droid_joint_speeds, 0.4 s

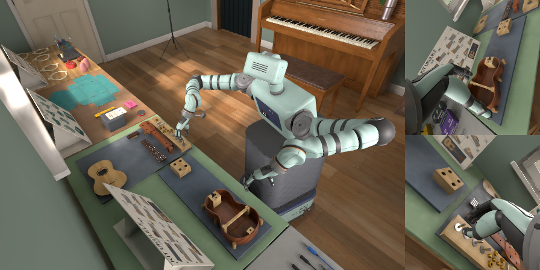R joints 78 66 -45 119 87 -96 83, 576 -163 90, 0 0 -100, 97 24 0, 18, tips 13 24 105, 20 54 105, 5 55 106. L joints 63 131 -38 124 135 -51 16, 471 360 200, 0 0 -100, -94 34 0, 81, tips 13 10 103, 18 -89 104, 3 -90 105. Torso joints 90. Base. Camera 885 831 1003, -29 -69 -66, -90 44 -7

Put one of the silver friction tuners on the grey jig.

[-0.07, -0.04, -0.02, -0.02, -0.11, 0.06, -0.03, 0.77, 0.000, 0.000, 0.000, 0.000, 0.000, 0.000, 0.000, 0.000, 0.000, 0.00, 0.00, 0.00, 0.00, 0.00, 0.00, 0.00, 0.00, 0.000, 0.000, 0.000, 0.000, 0.000, 0.000, 0.000, 0.000, 0.000, 0.000, 0.000, 0.000, 0.000]
